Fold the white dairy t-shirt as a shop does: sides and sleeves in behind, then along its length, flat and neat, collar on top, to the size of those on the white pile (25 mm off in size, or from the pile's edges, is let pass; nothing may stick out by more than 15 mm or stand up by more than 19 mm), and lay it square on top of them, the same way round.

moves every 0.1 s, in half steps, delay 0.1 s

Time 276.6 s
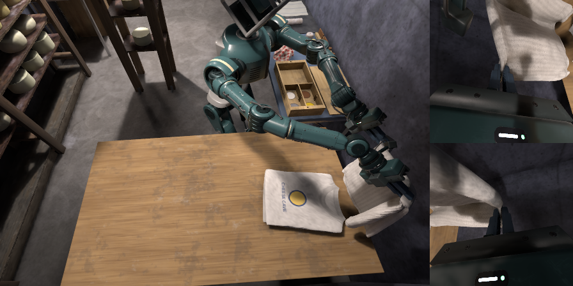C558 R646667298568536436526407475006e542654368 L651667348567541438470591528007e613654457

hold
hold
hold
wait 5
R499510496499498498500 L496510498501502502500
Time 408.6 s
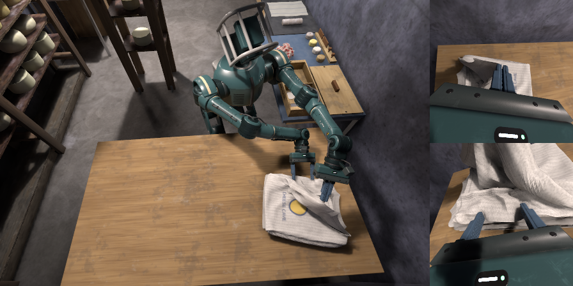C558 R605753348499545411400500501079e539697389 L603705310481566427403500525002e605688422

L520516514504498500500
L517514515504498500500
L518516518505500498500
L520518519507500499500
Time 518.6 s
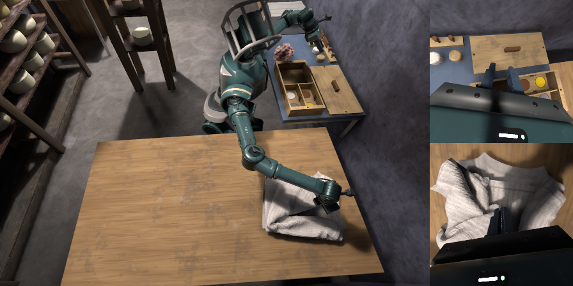C558 R616746317524597508532500405003e538695350 L650694517562576483473500404027e615692590

hold
R500500500
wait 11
R500508500
R501516498
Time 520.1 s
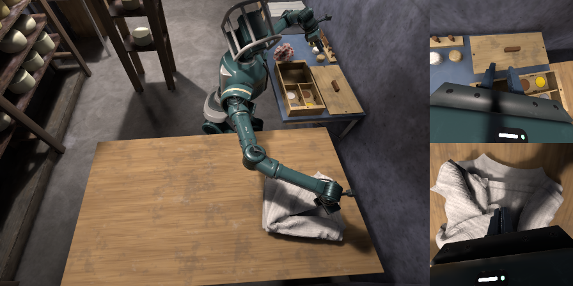C558 R616746317524597508532500405003e539694351 L650694517562576483473500404027e615692590

R501520498
R503518499
R503520499
R501518498500500500506
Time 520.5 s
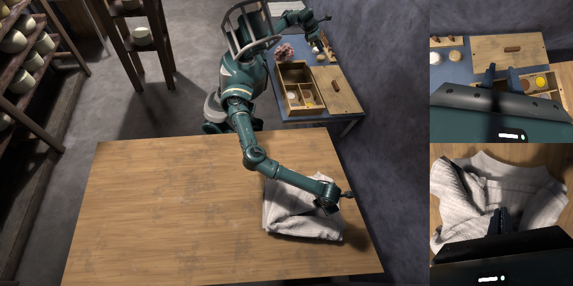C558 R617750317524597508532500405003e540696350 L650694517562576483473500404027e615692590

R501510498
R501504498500500500511
R502500496
R502500496500500500504
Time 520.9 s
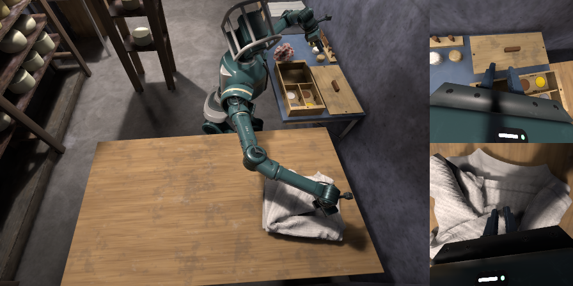C558 R617752316524597508532500405014e540696350 L650694517562576483473500404027e615692590

R502500496
R502498496500500500503
R502498496
R502498496
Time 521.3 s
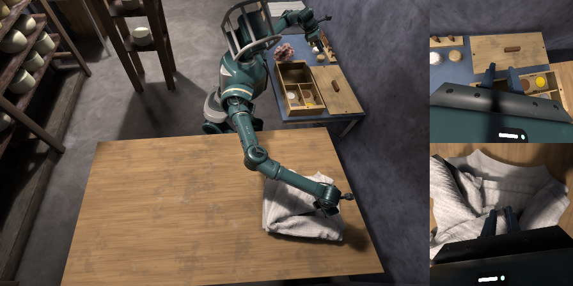C558 R617752315524597508532500405021e541696351 L650694517562576483473500404027e615692590

R500496496e504492502
R501488498
R501476498
R500466500500500500505
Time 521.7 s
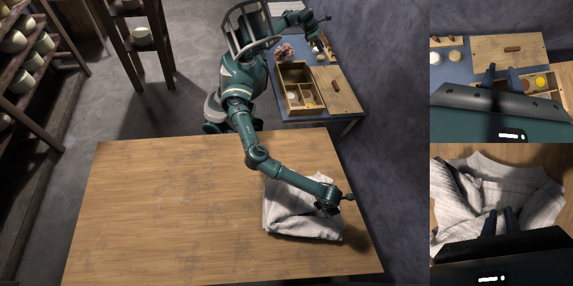C558 R618750315524597508532500405021e542695351 L650694517562576483473500404027e616692590

R500462500
R500462500
R500478500
hold
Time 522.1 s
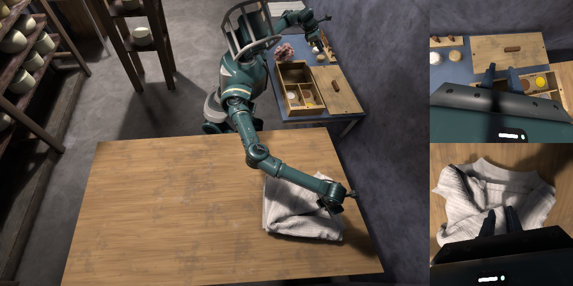C558 R618742315524597508532500405026e542693351 L650694517562576483473500404027e616692590

hold
hold
hold
R491494514499494502503
R485488526497488501504
